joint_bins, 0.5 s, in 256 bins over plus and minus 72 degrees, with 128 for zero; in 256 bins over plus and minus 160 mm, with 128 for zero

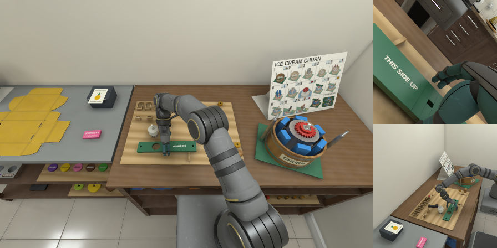R joints -24 60 10 63 10 89 -151, 408 245 872, 0 0 -100, -100 1 0, 71, tips 13 -2 104, 20 81 106, 5 81 105. Torso joints 577. Base. Head 0 52. Camera 15 159 1542, 61 0 -79, 0 -100 0

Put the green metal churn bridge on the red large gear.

128 128 128 128 128 128 128 152 128 139 128 128 119 128 128 118 128 128 128 128 128 128 128
